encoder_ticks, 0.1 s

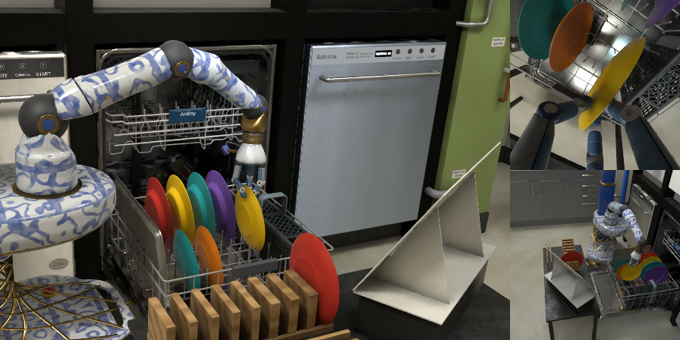R joints 1 63 17 65 -26 62 22, 627 45 513, -9 -15 -98, 100 -1 -9, 0, tips 0 -12 146, 5 3 147, -6 3 146. Torso joints 238. Base. Camera -203 -1510 1264, 45 82 -36, 89 -46 6
2059,2765,2241,2785,1753,2759,2295,0,0,-12,146,5,3,147,-6,3,146,238,0,0,2048

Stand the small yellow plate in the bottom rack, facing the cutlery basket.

2054,2791,2238,2767,1748,2749,2285,1,0,0,139,-12,-7,135,9,-5,136,238,0,0,2048
